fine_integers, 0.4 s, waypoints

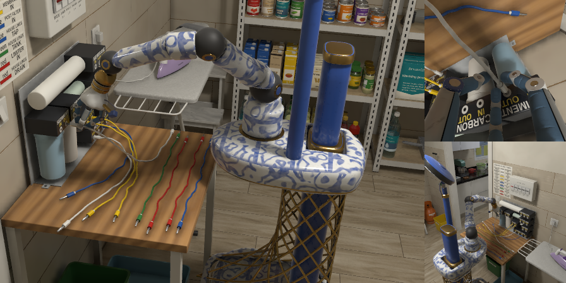R 640 196 219, 43 2 -90, 76 54 37, 22, tips 0 -18 147, 15 9 147, -18 12 148. Base. Camera -39 1747 1075, 14 -87 -48, -98 -18 4
64037,19630,21890,13166,24076,3202,2250,0,-1774,14694,1544,916,14695,-1849,1202,14810,0,0,0

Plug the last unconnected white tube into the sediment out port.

63220,19576,21807,12491,22017,4377,1929,0,-1836,14642,1532,914,14698,-1441,834,14658,-4,-3,1
